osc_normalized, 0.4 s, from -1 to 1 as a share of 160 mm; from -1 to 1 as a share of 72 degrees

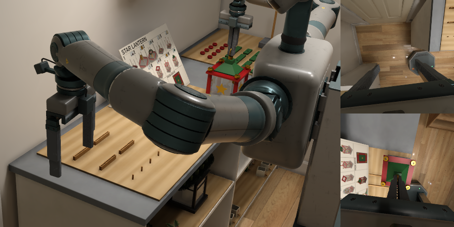R 387 -702 260, 0 0 -100, -100 8 0, 3. L 426 476 392, 0 0 -100, 0 -100 0, 128. Base. Camera -131 1378 1068, 31 -83 -47, -92 -38 8

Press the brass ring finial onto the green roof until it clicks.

[-0.003, 0.001, 0.010, 0.000, 0.000, 0.000, 0.72, 0.000, 0.000, 0.000, 0.000, 0.000, 0.000, -1.00, 0.000, 0.000, 0.000]
